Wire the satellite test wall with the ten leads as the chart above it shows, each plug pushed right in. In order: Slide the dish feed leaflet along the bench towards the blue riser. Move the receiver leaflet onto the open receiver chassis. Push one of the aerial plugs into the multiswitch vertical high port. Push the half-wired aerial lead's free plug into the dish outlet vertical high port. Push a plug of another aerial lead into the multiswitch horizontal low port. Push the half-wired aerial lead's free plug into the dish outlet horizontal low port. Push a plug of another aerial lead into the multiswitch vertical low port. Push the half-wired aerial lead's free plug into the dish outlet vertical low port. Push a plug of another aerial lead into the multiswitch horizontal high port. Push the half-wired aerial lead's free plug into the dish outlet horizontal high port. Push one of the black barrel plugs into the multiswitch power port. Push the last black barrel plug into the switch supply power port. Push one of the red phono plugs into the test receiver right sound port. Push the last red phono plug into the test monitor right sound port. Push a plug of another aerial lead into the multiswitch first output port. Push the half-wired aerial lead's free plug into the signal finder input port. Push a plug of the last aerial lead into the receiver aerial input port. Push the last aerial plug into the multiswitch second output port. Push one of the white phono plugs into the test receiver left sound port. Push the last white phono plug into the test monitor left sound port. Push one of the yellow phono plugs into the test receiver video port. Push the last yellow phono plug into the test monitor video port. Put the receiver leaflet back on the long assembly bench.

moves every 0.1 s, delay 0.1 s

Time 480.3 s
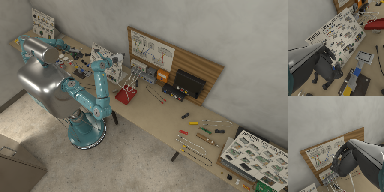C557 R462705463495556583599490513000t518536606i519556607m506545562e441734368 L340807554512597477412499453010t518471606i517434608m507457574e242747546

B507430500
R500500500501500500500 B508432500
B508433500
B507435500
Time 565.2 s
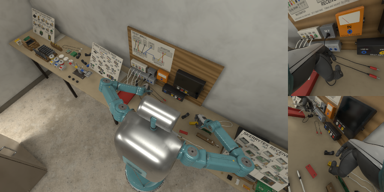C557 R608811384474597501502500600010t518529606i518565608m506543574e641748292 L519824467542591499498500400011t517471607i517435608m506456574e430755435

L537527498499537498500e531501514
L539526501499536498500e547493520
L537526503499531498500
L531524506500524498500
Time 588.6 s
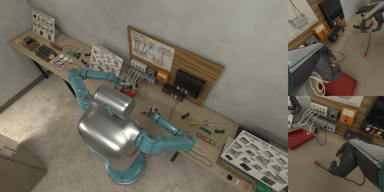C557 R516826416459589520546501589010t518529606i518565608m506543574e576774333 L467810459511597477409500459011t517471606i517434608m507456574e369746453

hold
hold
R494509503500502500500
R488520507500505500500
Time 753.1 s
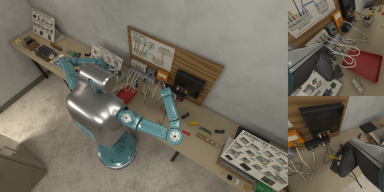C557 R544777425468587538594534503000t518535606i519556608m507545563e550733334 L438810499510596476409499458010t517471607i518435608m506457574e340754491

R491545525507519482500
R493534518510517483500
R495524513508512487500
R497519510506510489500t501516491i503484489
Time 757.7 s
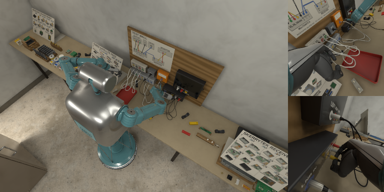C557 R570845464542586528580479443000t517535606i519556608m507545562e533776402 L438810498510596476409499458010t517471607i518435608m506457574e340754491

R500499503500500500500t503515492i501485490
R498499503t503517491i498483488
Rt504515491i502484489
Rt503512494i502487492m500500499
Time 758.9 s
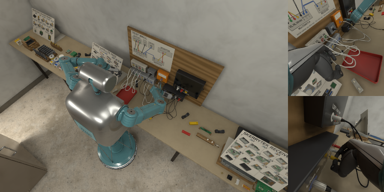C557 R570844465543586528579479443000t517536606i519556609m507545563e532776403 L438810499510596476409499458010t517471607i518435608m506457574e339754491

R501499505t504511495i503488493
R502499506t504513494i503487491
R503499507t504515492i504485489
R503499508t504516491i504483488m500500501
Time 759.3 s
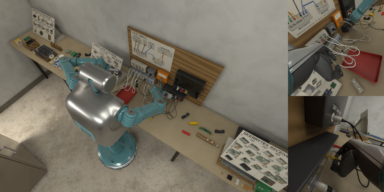C557 R570844466543586528579479443000t517536606i518556609m507545562e531776403 L438810498510596476409499458010t517471607i518435608m506457574e340754491

R503499508t504518490i504482487
R502498508t505519489i505481486
hold
hold
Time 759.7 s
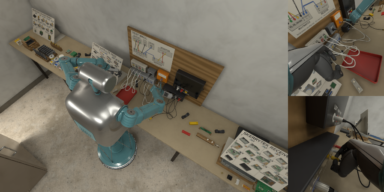C557 R571844467543586528579479443000t516536606i518556609m507545563e531777404 L438810498510596476409500458010t517471607i518435608m506457574e340754491

R502499507
R501500506
hold
R500500505500500500500
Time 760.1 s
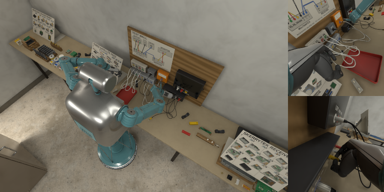C557 R571844467543586528579479443000t517536606i518556609m507545563e530777404 L438810498510596476409499458010t517471607i518435608m506457574e339754491

hold
hold
hold
R501499505
R501499506
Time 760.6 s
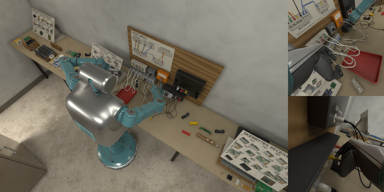C557 R571844467543586528579479442000t517536606i518556609m507545563e530777405 L438810498510596476409499458010t517471607i518435608m506457574e339754491

R502499506
R502499507
R502499506
R502499505
R500499502t505518490
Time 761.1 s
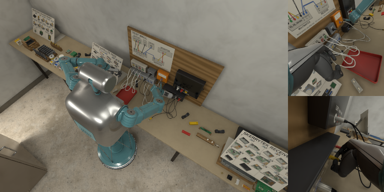C557 R571844467543586528579479442000t516536606i518556609m507545563e530777405 L438810498511596476409500458010t517471607i518435608m506457574e340754491

R499499500t502509496i502490494e503496499
R499499498t500500499i500499500
R498499498t500499500i500501500
R498499498t500498500i500502500
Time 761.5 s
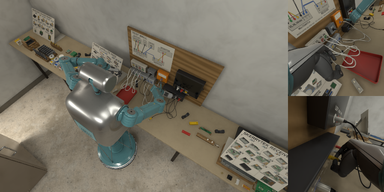C557 R571844467543586528579479443000t517535606i518556609m507545563e531776404 L438810499510596476409499458010t517471607i518435608m506457574e339754491

R497497497t500498500i500502499
R495493495t500496499i500503499
R488488492500499500500t500494500i499508499m500499505
R480484487500497500500t500496500i499507499m500499506
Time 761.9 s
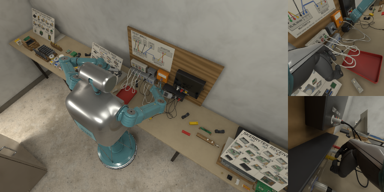C557 R569842465543586528579479443006t517532605i518560608m507545563e534774401 L438810499510596476409499458010t517471607i518435608m506457574e339754491

R472481484500494500500i499504500m500500506
R464478481500491500500t501500501i500501500m500500506e517491481
R463480482500487500500m500499505e516489481
R469484485500482501500m500499504
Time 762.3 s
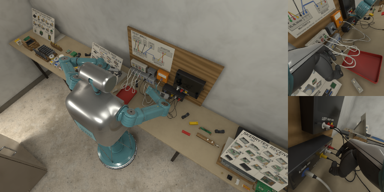C557 R558834459540586532584479450011t517529606i517565608m507544570e540772395 L438810498510596476409499458010t517471607i518435608m506457574e339754491

R480491489500476502500
R491498492500470502500
R497502495500466502500e519481461
R499504495499464503500e517478459
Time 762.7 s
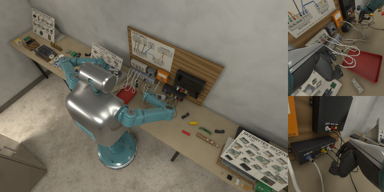C557 R548830455526586544596481481011t518529607i518565608m507543574e547767383 L438810499511596476409499458010t517471607i518435608m506457574e340754491

R499504494499464503500e514479456
R498505493499464503500e509482457
R497505492499463503500e506481461
R496504490499463503500
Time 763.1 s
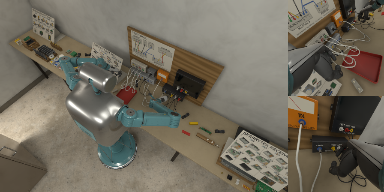C557 R546832453497587549593485533011t518529607i518565608m507543574e553758365 L438810498511596476409499458010t517471607i518435608m506457574e339754491

R495505488498463503500
R494505487498463502500
R493505486498463502500
R492505485497463502500
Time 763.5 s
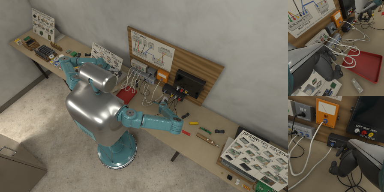C557 R542834447470588537563489577011t518529607i518565608m507543574e554752354 L438810498511596476409499458010t517471607i518435608m506457574e339754491

R492505484497464501500
R490505482497464501500e502495514
R488506480497463500500
R487506478496463500500
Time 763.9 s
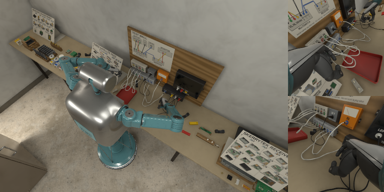C557 R538836440455588513514493599011t518529607i518565608m507543574e555748356 L438811499510596476409499458010t517471607i518435608m506457574e339754491

R486506478497464499500e500505518
R485506476497464499500e499507516
R485509477497467499500e498510515
R487512481498473499500e498510516
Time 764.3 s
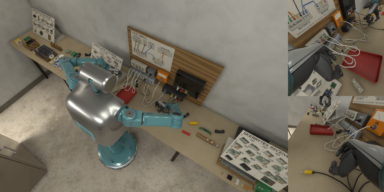C557 R531838428457589485461497592011t518529607i518565608m507543574e555750363 L438810499510596476409499458010t517471607i518435608m506457574e339754491

R491514486498481499500e497509512
R495513493499490499500e498508510
R498509498
R499505499500499500500
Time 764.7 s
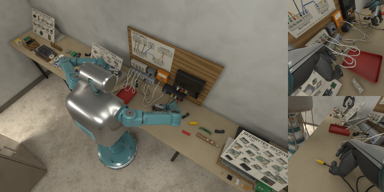C557 R528844422465589471436500577011t518529607i518565608m507543574e554754368 L438810499510596476409499458010t517471607i518435608m506457574e340754491

hold
hold
R499500500
R496504496
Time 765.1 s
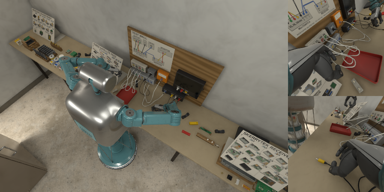C557 R528845421465589471435500576011t518529607i518565608m507543574e554755369 L438810498510596476409499458010t517471607i518435608m506457574e340754491

R491509492
R486515486
R483518484
R486518487
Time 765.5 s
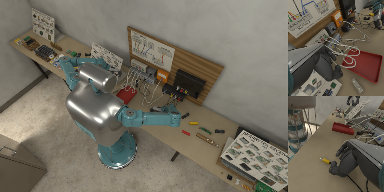C557 R523850417465589471435500576011t518529607i518565608m507543574e554756367 L438810499510596476409499458010t517471607i518435608m506457574e339754491

R492515493t500503500i500497500
R497513498t500505500i500495500
R499511499
R500507500i501495500
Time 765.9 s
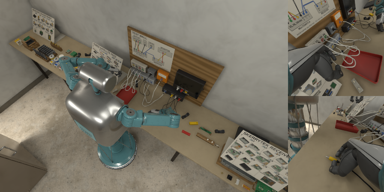C557 R520856414465589471435500576006t518532607i518562608m507543574e553760367 L438810499510596476409499458010t517471607i518435608m506457574e339754491

Ri501495500
R500502500t500501500i501495500
Rt499502500i500497500
Rt500505497i501494497m500500499
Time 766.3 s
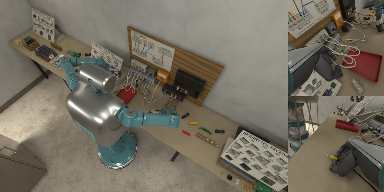C557 R520857414465589471435500576002t518534607i519557608m507543574e552761367 L438810499510596476409499458010t517471607i518435608m506457574e339754491

Rt501512493i502488492m500500497
Rt502517489i504483488
Rm500500497
Rt502518490i502482489m500500497
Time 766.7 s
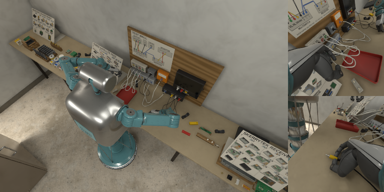C557 R520857414465589471435500576000t518535605i520556607m507543571e552761367 L438810498510596476409499458010t517471607i518435608m506457574e340754491

Rm500500497
Ri504483489m500500497
Rm500500497
R501501500
R501499500m500500497
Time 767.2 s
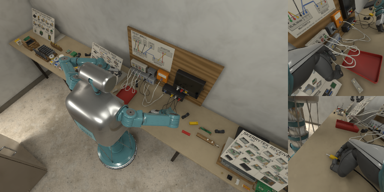C557 R520857414465589471435500576000t518536606i519556607m507544566e552761367 L438810498510596476409499458010t517471607i518435608m506457574e339754491

R501496500
R501489501500501500500t501515491i503485490m500501497
R502482503500503500500t501511494i503489493
R506475509499511500500t500507497i501492496m500501498
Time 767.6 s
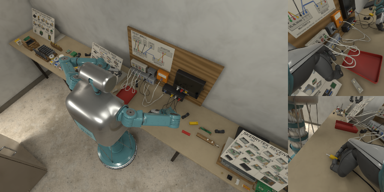C557 R520854415465589471436500577000t518536606i519556607m507544563e553760366 L438810498510596476409499458010t517471607i518435608m506457574e340754491

R511470517499519500500i502492496
R515470522500528499500
R517474522501534499500
R516480517501537499500t501509495i501491494
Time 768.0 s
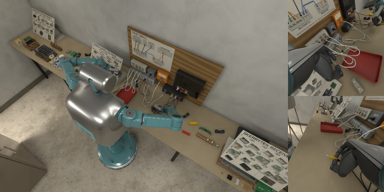C557 R525842423458589483465501593000t518535606i520556608m507545562e555752359 L438810499510596476409499458010t517471607i518435608m506457574e339754491

R513485512501537498500t501511494i501489493m500500501
R509490507501528498500t502513493i502487492
R505495503501516499500t502515492i503486491
R503498502500509499500t502516490i503484489
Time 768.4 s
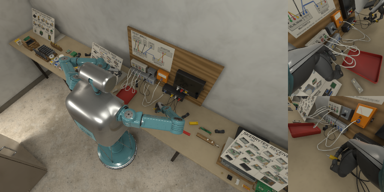C557 R530836428458590504510500600000t518535606i519556608m507545563e555744351 L438810498511596476409499458010t517471607i518435608m506457574e339754491

R502498502500508499500t502513492i503487491m500500499
R502497502501508500500t501509495i502490494m500501499
R502498501500508500500t501507496i502492495
R503498501500508499500
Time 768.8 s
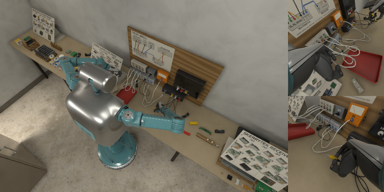C557 R531835429459591510522499598000t518535606i519556608m507545562e555742351 L438810499510596476409499458010t517471607i518435608m506457574e339754491

R502498501499508499500
R502498500499509499500
R505496502499518498500e497509486
R508493505499530497500e496516480
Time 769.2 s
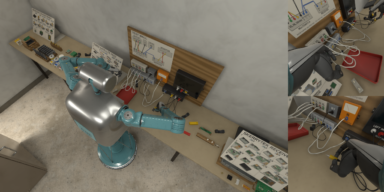C557 R533834430463591518541499591001t518535606i520556608m507546562e554742348 L438810499510596476409499458010t517471607i518435608m506457574e339754491

R509491504499536497500t501509496i501491495m500499501e496519485
R511489505499537497500t501511495i501489494e498517497
R515483505498536499500t502513494i502487492e500510505
R519476504498533501500t502515492i502486490e502499509
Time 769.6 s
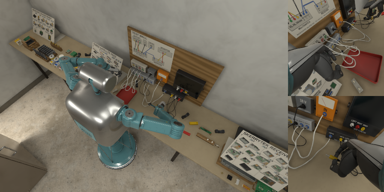C557 R538829433479593530582499558000t518535606i520555608m507545563e554748346 L438810499510596476409499458010t517471607i518435608m506457574e339754491

R528466502499529504500t502517491i502484489
R538458501500527506500t502518489i504483488
R547462499501528509500
R553471498503530511500
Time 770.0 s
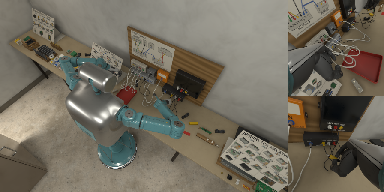C557 R554813433485591538598508518000t518535606i519555608m507545563e553743343 L438810498510596476409499458010t517471607i518435608m506457574e340754491

R556489499504531511500
R556506500505531510500
R550516507505529508500
R542517516504526505500e506503536
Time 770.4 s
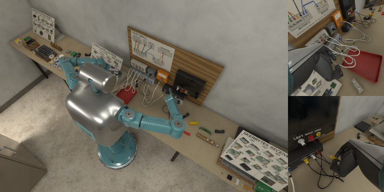C557 R575812434489587548595523480000t518535606i519555608m507545563e554742345 L438810498510596476409499458010t517471607i518435608m506457574e339754491

R533512525502522502500e505502544
R526504532501519499500e502503547
R517501528500514499500e500502541
R511500520500509499500e499502530
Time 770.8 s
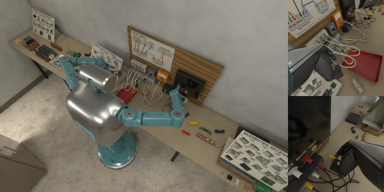C557 R589816445502585553584527452000t518535606i519555608m507545563e556744362 L438810499510596476409499458010t517471607i518435608m506457574e340754491

R506500510500505499500e499502516
Rt502515492i503485490e499501504
Rt502511494i503489492m500501499
Rt501507497i501492495
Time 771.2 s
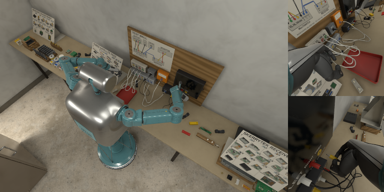C557 R591816449506585552580527447000t518535606i519555608m507545563e555744370 L438810499510596476409499458010t517471607i518435608m506457574e339754491

Ri502492495
hold
hold
R501500500
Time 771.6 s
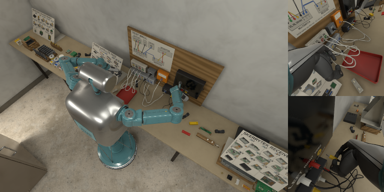C557 R591816448506585552581527447001t518535606i519555608m507546562e555745370 L438810499510596476409499458010t517471607i518435608m506457574e340754491

hold
hold
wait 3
R502500503499499500500
R504501506498499501500
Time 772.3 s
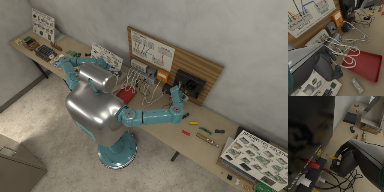C557 R591816449506585552581526447001t518535606i520555608m507546562e555745370 L438810498510596476409499458010t517471607i518435608m506457574e340754491

R505501508498498501500
R505501507498498501500
R503500505
hold
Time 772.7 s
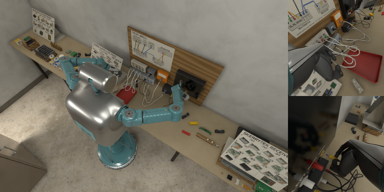C557 R593817451504587550582526448001t518535606i520555608m507546562e555745374 L438810499510596476409499458010t517471607i518435608m506457574e340754491

hold
hold
R501500501
R502500502
R502500503
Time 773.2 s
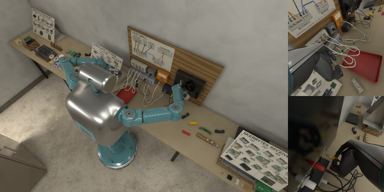C557 R594817452504587549582526448001t518535606i520555608m507546562e554745374 L438810498510596476409499458010t517471607i518435608m506457574e340754491

R502500503
R502500504
R503499505
R503497506
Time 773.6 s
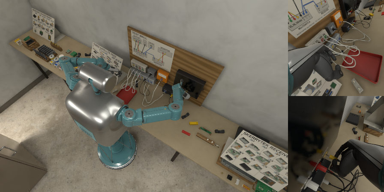C557 R595817454503587550582526449001t518535606i520555608m507546562e554745376 L438810498510596476409499458010t517471607i518435608m506457574e340754491

R502496506500500499500
Rt502509496i501491494m500499501
Rt502511495i501489493
R500498503t502513493i502487491
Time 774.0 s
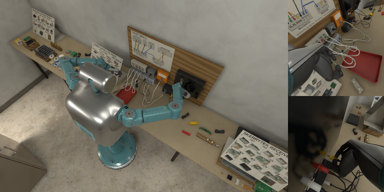C557 R595816455504587549582525448000t518535606i520556608m507545562e554745378 L438810498510596476409499458010t517471607i518435608m506457574e340754491

Rt503514492i502485489
Rt503516491i499482486
Rt504517490i502481485
Ri504482486
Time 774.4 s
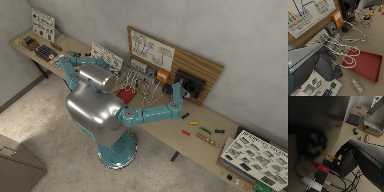C557 R595815455504587549582525448000t518536606i518556608m507545563e554745378 L438810499510596476409499458010t517471607i518435608m506457574e340754491

hold
hold
hold
R500500503501502499500
R500500505502503499500
